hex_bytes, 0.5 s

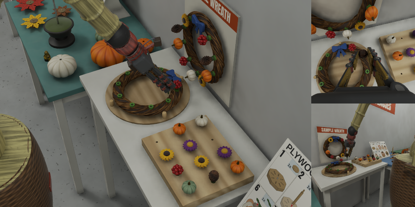R 1 1052 1211, 54 83 12, 23 -1 -97, 30. Base. Camera 1151, -2 69 72, 100 3 0

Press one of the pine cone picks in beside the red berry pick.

72481294080F7FF7E7FFF800800800
